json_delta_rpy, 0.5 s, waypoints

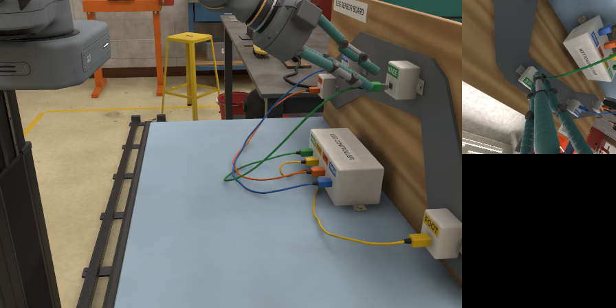R 647 -104 259, 85 8 -52, -52 -5 -85, 20. Base. Camera 414 -881 460, 1 91 -40, 100 -1 0

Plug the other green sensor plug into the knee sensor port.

{"arm": {"position": {"x": 12.8, "y": 1.5, "z": 0.5}, "rotation": {"roll": -0.1, "pitch": -0.2, "yaw": 0.3}, "grip": 0.00}, "base": {"forward": 0.0, "left": -0.1, "turn_left": 0.0}}
